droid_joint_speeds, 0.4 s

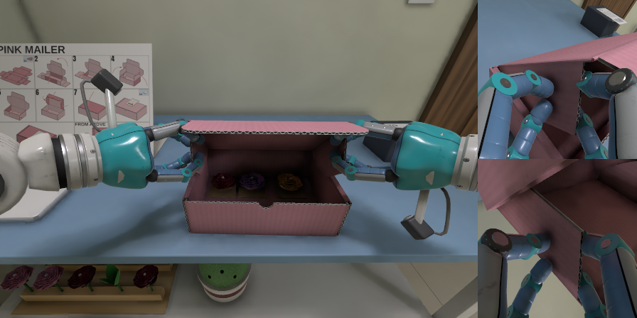R joints 2 36 -22 125 45 -32 -36, 440 -155 137, 71 66 -25, -14 48 87, 19, tips 0 -18 120, 12 0 119, 0 14 119, -16 0 119. L joints 8 26 -30 121 -144 36 -34, 441 71 133, 65 -72 -26, -18 -47 86, 24, tips 0 21 121, 14 0 118, 0 -16 119, -15 0 120. Torso joints 452. Base. Head 0 32. Camera 166 0 287, 85 0 -53, 0 -100 0

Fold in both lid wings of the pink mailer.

[-0.04, 0.16, -0.01, 0.13, 0.05, -0.20, -0.04, 0.54, 0.000, -0.054, 0.014, 0.071, 0.000, 0.019, 0.000, 0.077, 0.020, -0.070, 0.000, 0.021, 0.05, 0.19, -0.04, 0.12, 0.12, 0.22, -0.01, 0.74, 0.000, 0.026, 0.004, 0.024, 0.000, 0.005, 0.000, -0.023, 0.005, -0.024, 0.000, 0.005, 0.002, 0.000, 0.000, 0.000, 0.00, 0.00]
